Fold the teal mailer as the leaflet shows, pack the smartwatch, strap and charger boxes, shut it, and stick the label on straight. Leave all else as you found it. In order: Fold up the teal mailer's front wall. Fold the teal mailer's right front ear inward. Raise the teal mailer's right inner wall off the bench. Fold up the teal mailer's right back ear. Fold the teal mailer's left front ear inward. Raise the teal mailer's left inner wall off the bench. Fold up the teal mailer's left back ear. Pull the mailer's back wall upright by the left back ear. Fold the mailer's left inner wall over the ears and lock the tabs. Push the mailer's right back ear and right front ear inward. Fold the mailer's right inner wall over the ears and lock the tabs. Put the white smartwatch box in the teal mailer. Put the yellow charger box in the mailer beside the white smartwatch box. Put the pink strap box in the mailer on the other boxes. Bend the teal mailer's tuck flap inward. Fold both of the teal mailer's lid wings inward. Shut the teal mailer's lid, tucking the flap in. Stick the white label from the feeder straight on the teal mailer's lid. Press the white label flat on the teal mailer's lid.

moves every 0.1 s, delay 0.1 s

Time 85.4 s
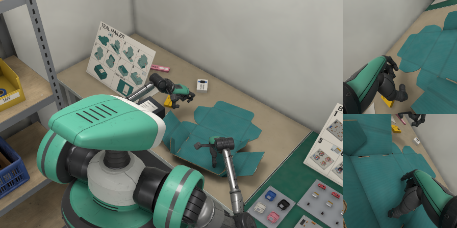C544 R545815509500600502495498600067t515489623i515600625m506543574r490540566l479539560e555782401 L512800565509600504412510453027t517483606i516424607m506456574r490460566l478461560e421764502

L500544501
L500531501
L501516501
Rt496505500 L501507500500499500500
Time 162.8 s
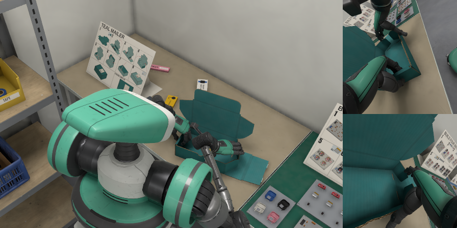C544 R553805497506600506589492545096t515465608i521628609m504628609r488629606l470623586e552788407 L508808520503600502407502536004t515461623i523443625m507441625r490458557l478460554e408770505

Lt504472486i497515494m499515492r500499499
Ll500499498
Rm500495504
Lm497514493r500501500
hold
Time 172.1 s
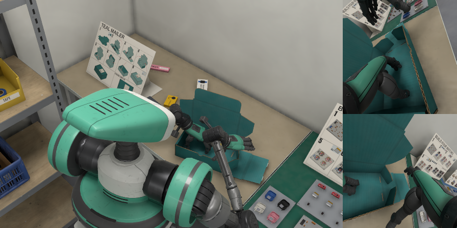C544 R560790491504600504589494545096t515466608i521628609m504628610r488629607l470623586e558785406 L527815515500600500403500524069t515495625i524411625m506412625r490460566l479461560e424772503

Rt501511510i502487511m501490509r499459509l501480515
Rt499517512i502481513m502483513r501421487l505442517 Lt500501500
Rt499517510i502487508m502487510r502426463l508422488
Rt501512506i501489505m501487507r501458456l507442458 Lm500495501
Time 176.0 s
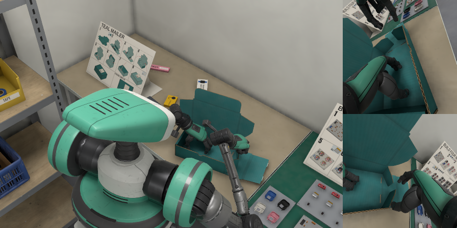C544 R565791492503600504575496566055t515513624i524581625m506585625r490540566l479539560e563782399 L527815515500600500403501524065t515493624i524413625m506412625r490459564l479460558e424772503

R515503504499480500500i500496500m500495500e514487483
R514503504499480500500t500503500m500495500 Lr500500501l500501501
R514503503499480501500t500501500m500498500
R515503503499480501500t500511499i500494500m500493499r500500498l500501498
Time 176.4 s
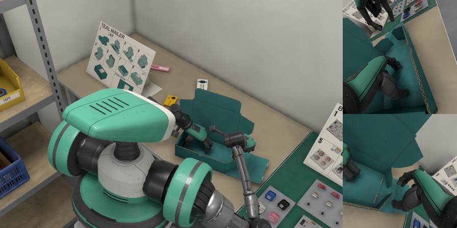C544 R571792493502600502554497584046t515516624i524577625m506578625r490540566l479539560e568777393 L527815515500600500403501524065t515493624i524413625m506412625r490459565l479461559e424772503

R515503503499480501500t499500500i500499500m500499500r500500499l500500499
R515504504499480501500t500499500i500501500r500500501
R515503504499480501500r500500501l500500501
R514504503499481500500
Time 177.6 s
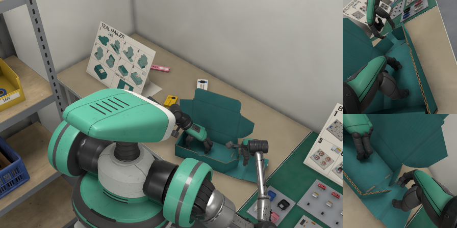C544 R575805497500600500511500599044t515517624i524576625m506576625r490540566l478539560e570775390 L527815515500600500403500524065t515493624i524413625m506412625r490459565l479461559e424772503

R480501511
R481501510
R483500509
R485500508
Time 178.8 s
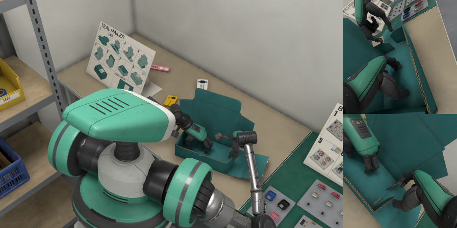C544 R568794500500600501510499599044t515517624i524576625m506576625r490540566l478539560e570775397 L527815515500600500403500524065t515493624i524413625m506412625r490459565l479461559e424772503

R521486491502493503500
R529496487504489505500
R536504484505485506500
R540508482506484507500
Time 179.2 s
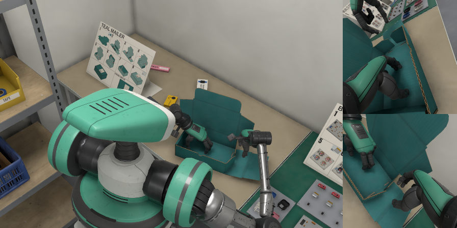C544 R578792496494600505497495600044t515517624i524576625m506576625r490540566l478539560e573771390 L527815515500600500403500524065t515493624i524413625m506412625r490459565l479461559e424772503

R542510482506483507500e500498490
R542510482507483507500
R541510482507482508500
R542509482507482507500
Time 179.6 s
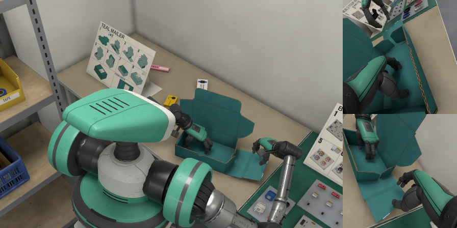C544 R594795488482598512475484595044t515517624i524576625m506576625r490540566l478539560e573770389 L527815515500600500403500524065t515493624i524413625m506412625r490459565l479461559e424772503

R541509482506482507500
R537508484505484506500
R529507488504488505500
R519505492503492503500
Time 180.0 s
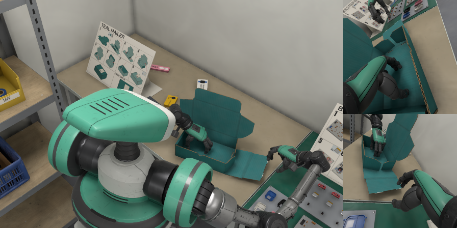C544 R608798482471594515457473586044t515517624i524576625m506576625r490540566l478539560e576767398 L527815515500600500403500524065t515493624i524414625m506412625r490459565l479461559e424772503

R509503496
hold
hold
hold
R501502502t500505500i500496500m500495500
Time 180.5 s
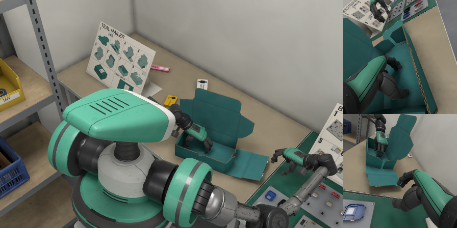C544 R610799480469594515454471584044t515517624i524576625m506576625r490540566l478539560e577766400 L527815515500600500403500524065t515493624i524414625m506412625r490459565l479461559e424772503

R500503503t500511500i500490500m500490500
R500505504t500512500i500488500m500488500
R499506505t500508500i500492500m500492500
R500506505t500507498i499496499m500496498r500500499l501500499
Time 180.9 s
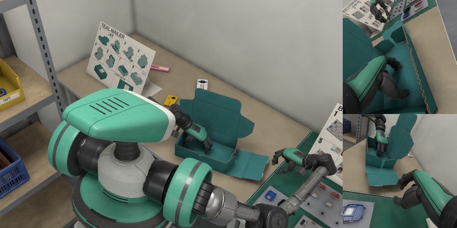C544 R610801482469594515454471584021t515529624i524565625m506565625r490540566l478539560e577766401 L527815515500600500403500524065t515493624i524414625m506412625r490459565l479461559e424772503

R500506505t499500500i500498500m500498500r500501500l501500500
R500506505t500499500m500499500r500501500
R499506505t501511497i500494498m500494498r500500499l500500499
R499505505t500500501i500498500m500498500r500499500l500500501
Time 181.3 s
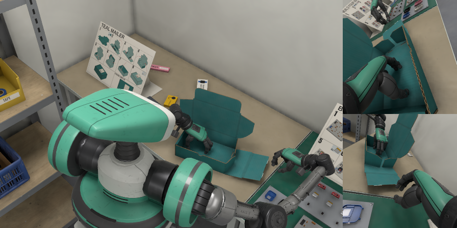C544 R609803483469594515454471584014t515532623i524561625m506561624r490541566l479539559e576767403 L527815515500600500403500524065t515493624i524414625m506412625r490459565l479461559e424772503

R500504504t500502500i500499500m500499500l500499500
Rt501511496i499494498m500495498r500500498l500500498
Rt500501500i500499500m500499500r500501500l500500499
Rt499495501i500503501m500502501l500500501
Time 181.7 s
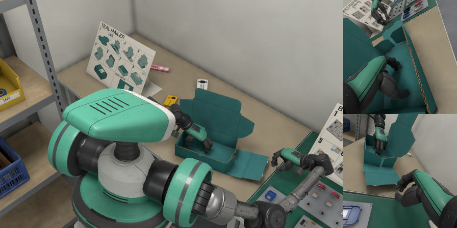C544 R609804484469594515454471584001t516541621i523557623m506557623r490540564l479539558e576767404 L527815515500600500403500524065t515493624i524414625m506412625r490459565l479461559e424772503

Rt499491503r500500502
hold
R500503501t500499501
R499506501
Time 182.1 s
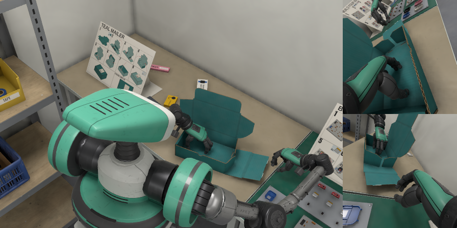C544 R609804484469594515454471584014t515532624i523562625m506561625r490540566l479539560e576767404 L527815515500600500403500524065t515493624i524414625m506412625r490459565l479461559e424772503

R498512501
R497517502
R495518503
R493515504
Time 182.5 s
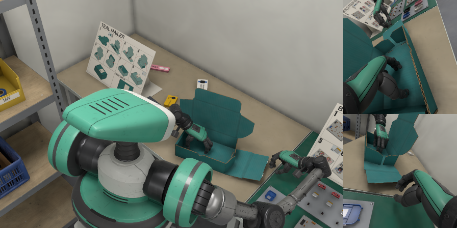C544 R608809485469594515454472584014t515532625i523562625m506561625r490540566l479539560e575769404 L527815515500600500403500524065t515493624i524414625m506412625r490459565l479461559e424772503

R491509505
R490503506
R489497506
R489492506m500502501
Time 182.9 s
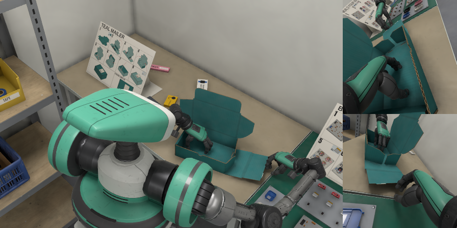C544 R605811486470594515455472585011t515532625i523560625m506558624r490540566l479539560e573770403 L527815515500600500403500524065t515493624i524414625m506412625r490459565l479461559e424772503

R488489507i501502501
R486487507m501507503
R484485507i502505502m501509504
R484483508i502506502m501509504
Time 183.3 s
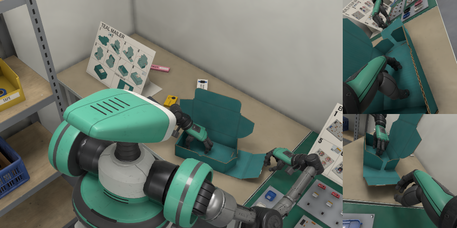C544 R600804488470594516455471584012t515532625i524560625m506559625r490540566l479539560e573771401 L528815515501600500403501524066t515494624i524414625m506411625r490459565l479461559e424772503

R486484507m501508503
R489487506i501504501
R493493504m501505501
R497497503i500502500
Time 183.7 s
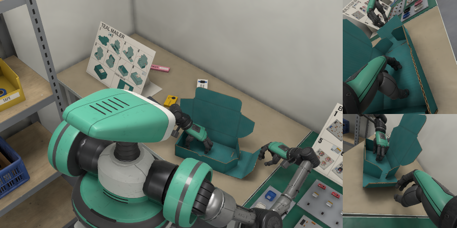C544 R596800490470594515454471584016t515532625i525563626m507564627r490540566l479539560e573771400 L527815515500600500403501524066t515493624i524414625m506411625r490459565l479461559e424772503

Ri500501500m500502500
hold
R500500501i499499500m500500499
Rt500497500i499501499m500502499
R503499500t500492500i499507499m500509499
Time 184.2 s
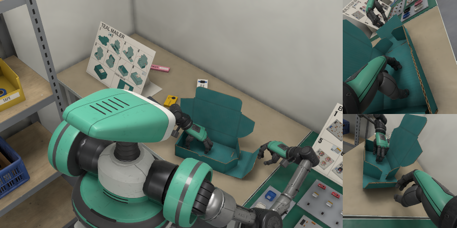C544 R596799490469594515454471584016t515532625i524563626m507563626r490540566l479539560e573771400 L527815515500600500403501524066t515493624i524414625m506411625r490459565l479461559e424772503

R506498499t500487500i500512500m499517500
R509496497t500488499i500511500m499519499
R511494495t500492500i500508500m499514499
R510487496i500506500m500501500
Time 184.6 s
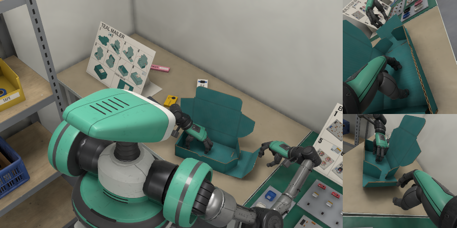C544 R599798489469594515454471584043t515519624i523573625m506581624r490540566l479539560e574770401 L527815515500600500403501524066t515493624i524414625m506411625r490459565l479461559e424772503

R507482498m501494501
R503477500499501499500i500501500
R499477501498503499500i500499500
R493483503497507498500
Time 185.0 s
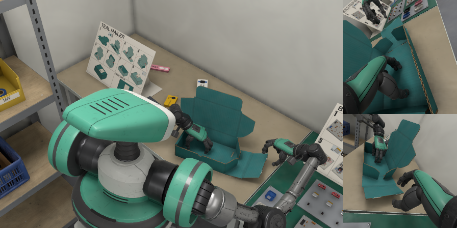C544 R601789488470594515455473585045t515517625i523577625m507577625r490540566l479539560e576767400 L527815515500600500403501524066t515493624i524414625m506411625r490459565l479461559e424772503

R487492505496511496500
R482499507495515495500e497502477
R480501508494517494500
R479503508494518494500
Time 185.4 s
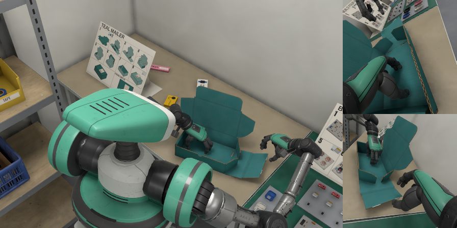C544 R596787490478597513468480593045t515517625i523577625m507577625r490540566l479539560e575767392 L527815515500600500403501524066t515493624i524414625m506411625r490459565l479461559e424772503

R478504508494518494500
R479504508494519494500
R480504508494519494500
R480504508494519494500
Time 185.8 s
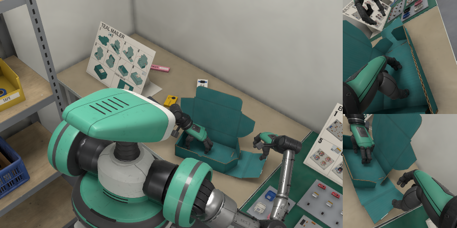C544 R588789492489599509492490599045t515517625i523577625m507577625r490540566l479539560e575767387 L527815515500600500403501524066t515493624i524414625m506411625r490459565l479461559e424772503

R480504508494518494500
R482506507494517495500
R485510506495515496500
R490518505497511497500
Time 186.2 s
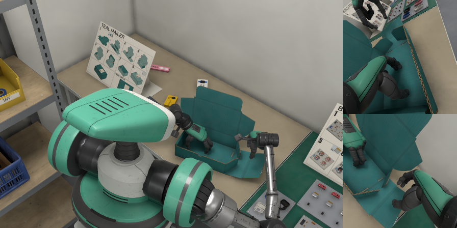C544 R581791495498600502516498599045t515517625i523577625m507577625r490540566l479539560e574769390 L527815515500600500403501524066t515493624i524414625m506411625r490459565l479461559e424772503

R495524503498507498500
R497528502499505500500
R496526503500505500500
R490521505500505500500
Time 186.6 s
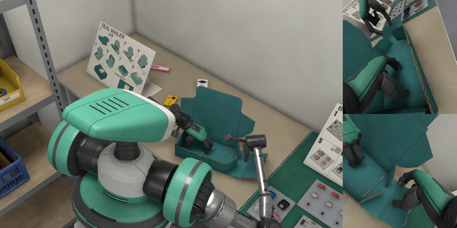C544 R578800495500600500526500597045t515517625i523577625m507577625r490540566l479539560e571772390 L527815515500600500403501524066t515493624i524414625m506411625r490459565l479461559e424772503

R485513508500504500500
R481508511500504500500
R480504512500504500500
R479501511500505500500
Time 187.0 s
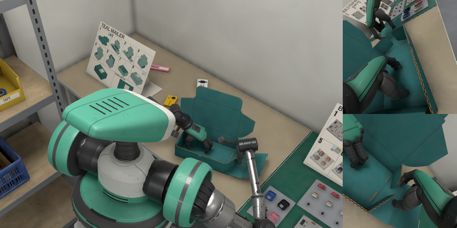C544 R572805499500600500532500595045t515517625i523577625m507577625r490540566l479539560e568777394 L527815515500600500403501524066t515493624i524414625m506411625r490459565l479461559e424772503

R480500510500504500500
R482500510500503500500i501500500
R483501510500502500500
R483501509
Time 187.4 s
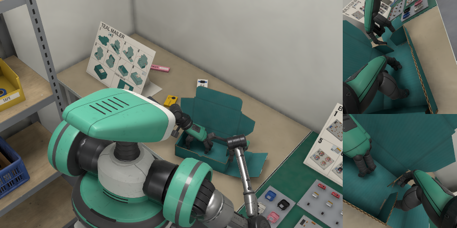C544 R564805502500600500537500593044t514517625i524576625m507577625r490540566l479539560e565780399 L527815515500600500403501524066t515493624i524414625m506411625r490459565l479461559e424772503

R485500508
R488500507t501501499
R492500505
R496501503t502500499
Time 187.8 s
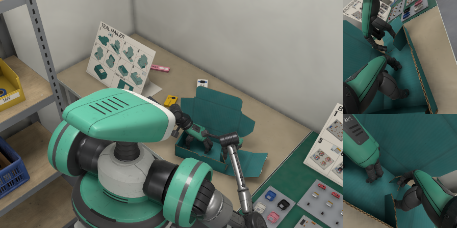C544 R559805505500600500537500593044t514518624i524576625m507577625r490540566l479539560e563781402 L527815515500600500403501524066t515493624i524414625m506411625r490459565l479461559e424772503

hold
Rt502499500
Rt501499501
hold
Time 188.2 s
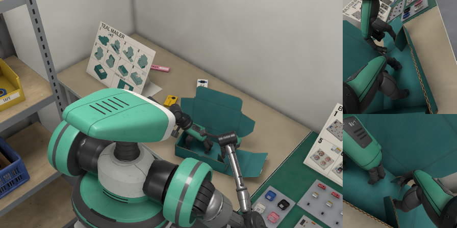C544 R558805505500600500537500593044t515517624i524576625m507577625r490540566l479539560e563781402 L527815515500600500403501524066t515493624i524414625m506411625r490459565l479461559e424772503

Rt501493501i500507500m500506500
R499501502t501486500i499515500m500511500
R498501502t501478499i499522499m500516500
R497500503t501474497i499524497m500517500
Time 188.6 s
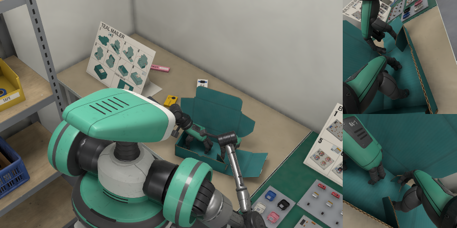C544 R558805506500600500537500593069t516505625i523590626m507588625r490540566l479539560e563782402 L527815515500600500403501524066t515493624i524414625m506411625r490459565l479461559e424772503

R497500503t501474495i499522496m500517500
R496500503t501478493i500517496m500513500
R496500503t501487495i500508498
R496500503t500494496i500504498
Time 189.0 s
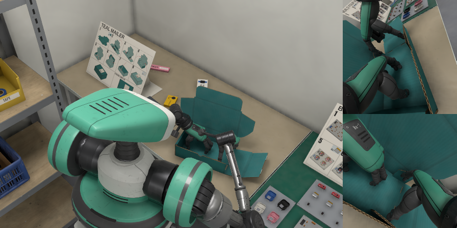C544 R556805507500600500537500593096t515482620i522611622m507606626r490540566l479539560e562782403 L527815515500600500403501524066t515493624i524414625m506411625r490459565l479461559e424772503

R495500502t501496498i501502499
R495500502t504498499i502501499m500501500
R495500502t503498499i502499500
R496501503t505498500i501497501
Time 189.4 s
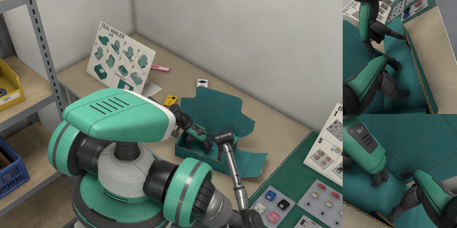C544 R555805507500600500537500593096t514484621i524611622m506605626r490540566l479539560e562782404 L527815515500600500403501524066t515493624i524414625m506411625r490459565l479461559e424772503

R496501502t504499500i500496502m500502499
R497501502500501500500t504499500i500496502
R497501502t503500500
R497501502t502499500
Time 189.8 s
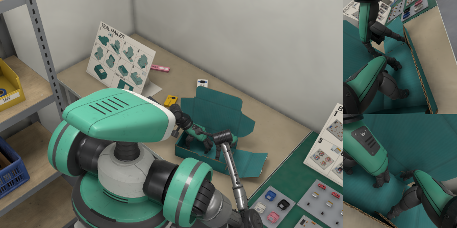C544 R554805508500600500538500592096t517485622i524606624m506605625r490540566l479539560e561783405 L527815515500600500403501524066t515493624i524414625m506411625r490459565l479461559e424772503

R498500502t501500500
R499500502m501503499
R499500502
R499501502t500499500
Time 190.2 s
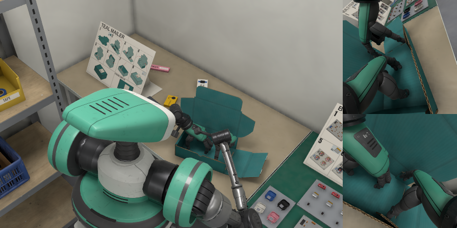C544 R553805508500600500538500592096t517486622i524606624m506605625r490540566l479539560e561783406 L527815515500600500403501524066t515493624i524414625m506411625r490459565l479461559e424772503

R499501502t499500500m501504500
R499501502
hold
hold
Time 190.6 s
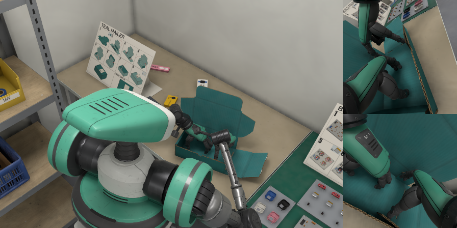C544 R552805508500600500538500592096t516487623i524606624m506606626r490540566l479539560e560783406 L527815515500600500403501524066t515493624i524414625m506411625r490459565l479461559e424772503

Rm502503499
Rt500501500
hold
hold
hold
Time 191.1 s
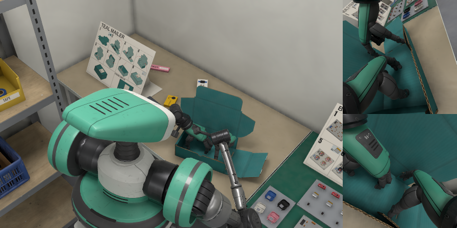C544 R552805508500600500538500592096t515489623i524606624m506606626r490540566l479539560e560783406 L527815515500600500403501524066t515493624i524414625m506411625r490459565l479461559e424772503

Rt500499499
Rt500498499m501504499
Rt500497498
Rt500495498
Rt500495497
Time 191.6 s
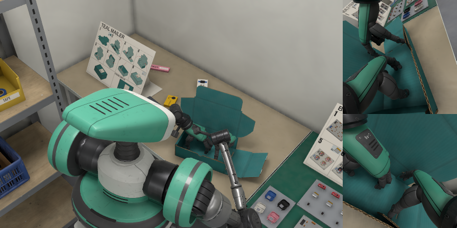C544 R552805508500600500538500592096t515487622i524606624m506606626r490540566l479539560e560783406 L527815515500600500403501524066t515493624i524414625m506411625r490459565l479461559e424772503

Rm501504498
Rt500496498
R500500501t500497499
hold
hold
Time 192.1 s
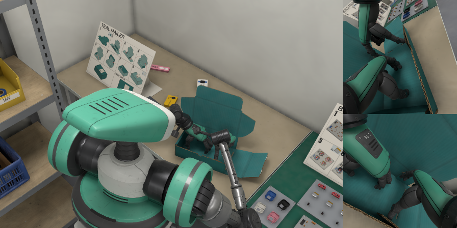C544 R552805508500600500538500592096t515487621i524606624m507606625r490540566l479539560e560783406 L527815515500600500403501524066t515493624i524414625m506411625r490459565l479461559e424772503

hold
Rm501504499
hold
hold
Rt501497498m501505499
Rm501505500
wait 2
Rm500503499
hold
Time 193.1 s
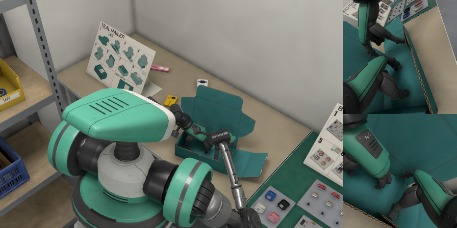C544 R552805508500600500538500592096t515487621i524606624m506606625r490540566l479539560e560783406 L527815515500600500403501524066t515493624i524414625m506411625r490459565l479461559e424772503

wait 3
Rm501503499
hold
hold
Rm500502499
hold
Rt501505502i500494502m500499500
Rt500512503i500488501m500493500
Rt500516503i500485501m500488500
R501501501i500489500m500488500
Rt500508501i500490500m500488500
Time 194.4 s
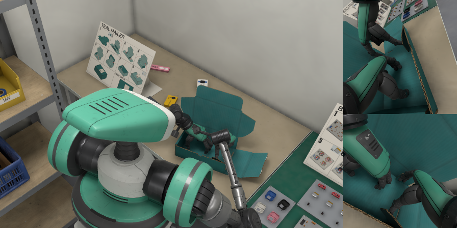C544 R552805508500600500538500592075t515502626i524590626m506595625r490540566l479539560e560783406 L527815515500600500403501524066t515493624i524414625m506411625r490459565l479461559e424772503

Rt500501498i500489500m500488500
Rt500501498i500490500m500488500
Rt500506500i500496500m500489500
Rt500512500i500496500m500495500
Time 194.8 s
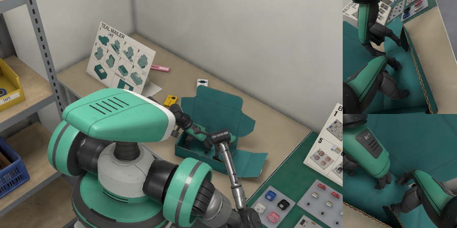C544 R552805508500600500538500592057t515507624i524579626m506580625r490540566l479539560e560783406 L527815515500600500403501524066t515493624i524414625m506411625r490459565l479461559e424772503

Rt500504500
Rt501516498i499489498m500492498r500500498l500501498
Rt502527494i499484497m500485496r500500497l501500497
Rt502528493m500486496r500500497l501501497
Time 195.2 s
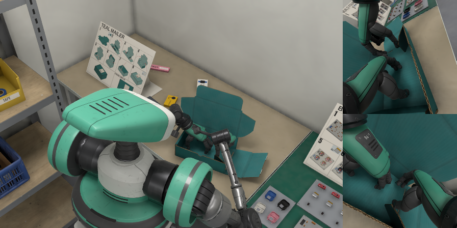C544 R552805508500600500538500592027t516526623i523568624m506569623r490540565l479539558e560783406 L527815515500600500403501524066t515493624i524414625m506411625r490459565l479461559e424772503

R501500500t501513497i500497499m500496499r500500497l501501497
R502500499t500494502i500506501m500506502r500500497
Rt498478506i501512503m500512504r500500502l500500502
R502501499t499479504i501511502m500512503r500500502
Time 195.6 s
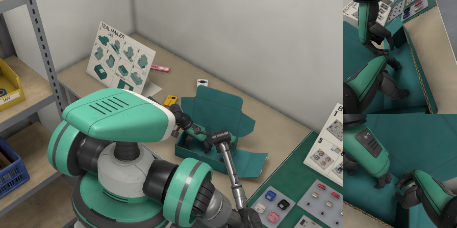C544 R553805508500600500538500592023t516531622i523569625m506570624r490540562l479540556e561783405 L527815515500600500403501524066t515493624i524414625m506411625r490459565l479461559e424772503

R502501500t499486502i501507501m500510502
Rm500507501r500500502l500500502
L500500501500500500500
R500500501m501502500l500499501
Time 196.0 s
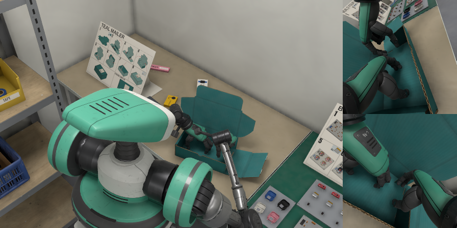C544 R553805508500600500538500592046t515517624i524576625m506580626r490540566l479540559e561783405 L527815515500600500403500524067t515494624i524413625m506411625r490459565l479461559e424772503

Rm501500500
Li500499500
Rm500499500
Rm500498500 L500501500
